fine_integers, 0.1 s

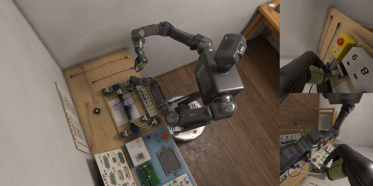R 511 -143 318, 57 52 -64, -68 73 -1, 1, tips 17 35 125, 16 58 125, 7 44 65, -10 42 58, -22 41 52. L 561 -142 77, 59 20 -78, -37 93 -5, 0, tips 15 -39 126, 16 -53 126, 6 -44 68, -10 -42 60, -21 -40 54. Base. Camera 627 468 1424, -9 -37 -92, -99 17 3
51140,-14337,31820,-8377,21340,3870,68,1664,3538,12451,1577,5821,12542,661,4391,6538,-975,4221,5824,-2158,4090,5249,56138,-14185,7705,-4799,24213,1058,0,1514,-3886,12553,1631,-5311,12600,625,-4429,6761,-956,-4152,6044,-2108,-4002,5435,0,0,0

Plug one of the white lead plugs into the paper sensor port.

51124,-14381,31820,-8372,21340,3871,0,1710,4232,12251,1675,5128,12336,655,4448,6516,-983,4219,5773,-2131,4141,5201,56117,-14105,7352,-5151,24131,1070,0,1518,-4720,12270,1724,-4503,12367,628,-4434,6692,-969,-4158,6014,-2075,-4052,5381,6,-9,1
